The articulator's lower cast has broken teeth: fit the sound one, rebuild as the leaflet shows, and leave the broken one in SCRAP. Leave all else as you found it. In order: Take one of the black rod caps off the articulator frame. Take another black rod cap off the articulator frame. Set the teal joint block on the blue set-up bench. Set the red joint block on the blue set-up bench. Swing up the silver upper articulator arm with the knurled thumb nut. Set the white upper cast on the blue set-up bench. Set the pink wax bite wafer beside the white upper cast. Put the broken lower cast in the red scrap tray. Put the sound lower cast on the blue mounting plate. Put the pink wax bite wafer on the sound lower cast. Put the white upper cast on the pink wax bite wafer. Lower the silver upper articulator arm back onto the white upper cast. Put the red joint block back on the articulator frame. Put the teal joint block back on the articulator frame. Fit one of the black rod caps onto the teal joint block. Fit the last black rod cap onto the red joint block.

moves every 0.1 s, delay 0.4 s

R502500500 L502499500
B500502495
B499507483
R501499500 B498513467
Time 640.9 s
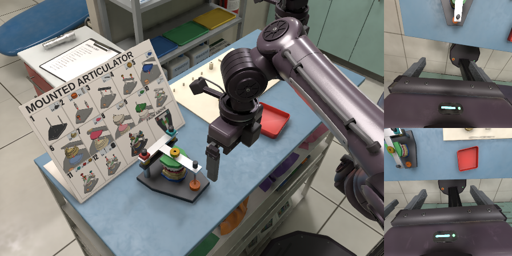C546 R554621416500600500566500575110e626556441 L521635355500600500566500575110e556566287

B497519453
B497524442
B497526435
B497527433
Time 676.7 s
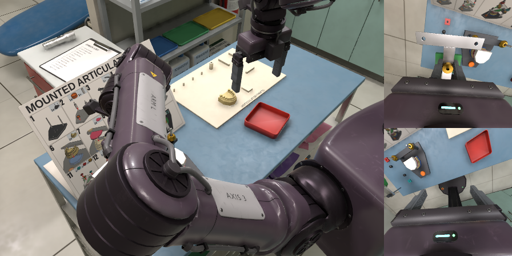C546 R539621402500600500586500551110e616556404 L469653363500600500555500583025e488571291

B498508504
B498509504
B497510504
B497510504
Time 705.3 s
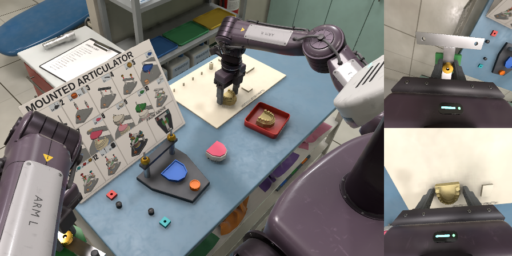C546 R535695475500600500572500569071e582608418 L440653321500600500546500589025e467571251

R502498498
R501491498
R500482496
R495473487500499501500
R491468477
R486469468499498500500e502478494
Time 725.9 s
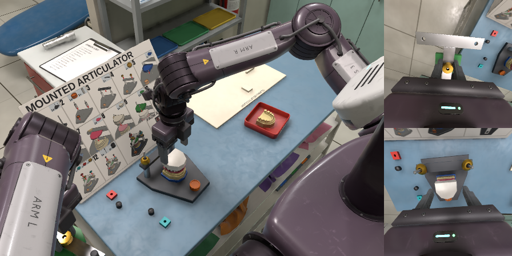C546 R491671393500600501562500579073e566583400 L440653320500600500546500589025e467571251

R529507534e522503512
R526505530e519503509
R522502526e515502507
R517500520e510501505
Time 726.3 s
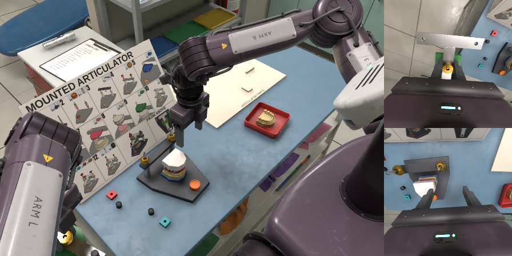C546 R504671408500600500562500579073e579582406 L440653321500600500546500589025e467570251

R513499514500500500500e506500503
R508498508
hold
hold
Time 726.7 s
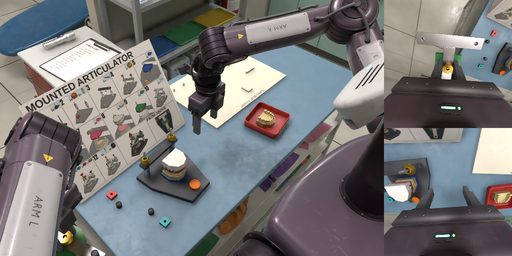C546 R515673422500600500562500579073e587583410 L440653321500600500546500589025e467571251

hold
hold
B500499500
B501497499
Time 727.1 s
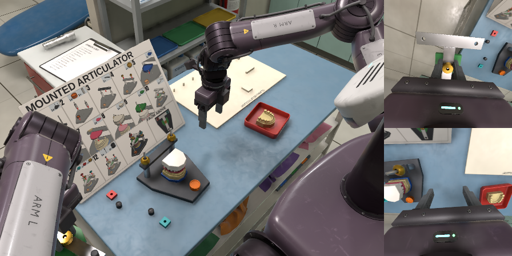C546 R516672424500600500562500579073e588582410 L440653321500600500546500589025e467571251

B501495498
B502494497
B502493497
B502491496
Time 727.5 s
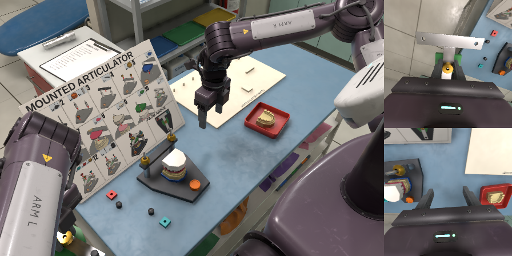C546 R516672424500600500562500579073e589582411 L440653321500600500546500589025e467571251

B502491496
B502491496
B502490496
B503490496
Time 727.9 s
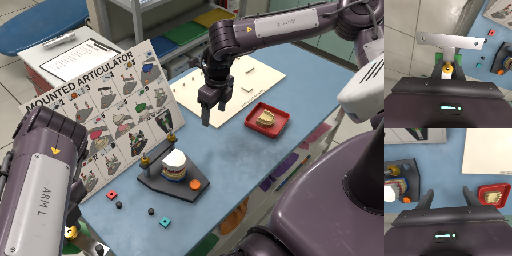C546 R519673427500600500562500578073e592582413 L442653324500600500547500588025e469570255

R502500500 B503491496
B502491496
B502492496
B502493497
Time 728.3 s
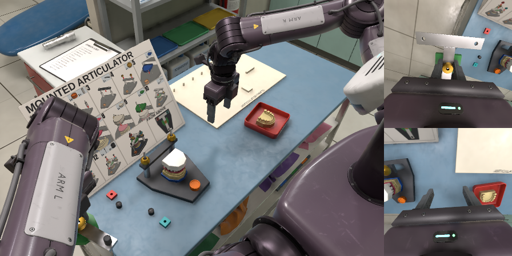C546 R524672431500600500563500577073e596582416 L445653329500600500548500588025e471571260

B501494498
B501496498
B501498499
B500499499
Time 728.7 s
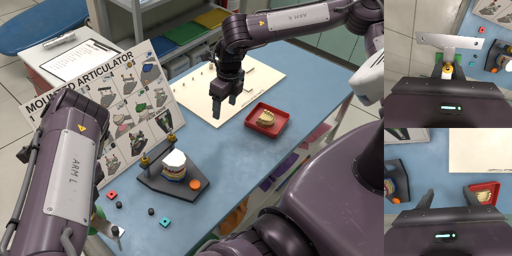C546 R528673435500600500564500577073e600582419 L448653334500600500549500587025e473571264

B501494498
B504483493
B508469487
B510457481
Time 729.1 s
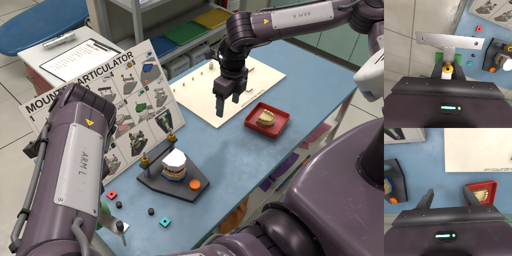C546 R530673436500600500565500576073e601582420 L449653336500600500549500587025e474571265

B512448477
B513443476
B513443476
B512446477
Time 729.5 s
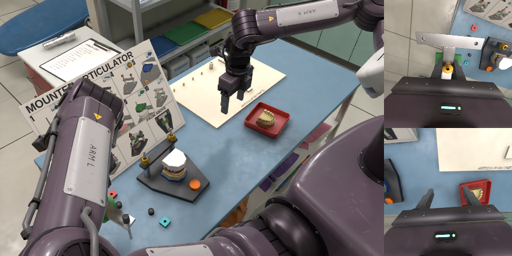C546 R539672444501600501567499575073e614582428 L456654346500600500551500586025e481570279

B511453479
B509463484
B506475489
B502488495
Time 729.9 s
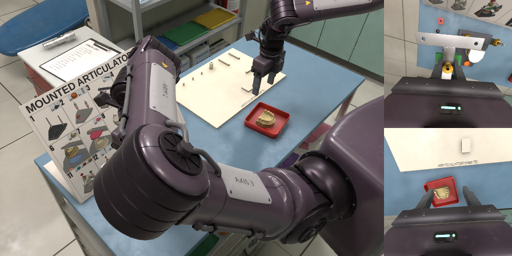C546 R568673467500600500572500569073e640582444 L478653375500600499558501581025e496571304

hold
hold
hold
hold
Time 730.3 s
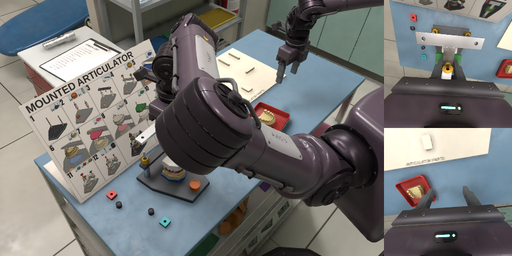C546 R586673478500600500575500566073e653582450 L492653391499600499561501579025e505571316

hold
hold
hold
hold
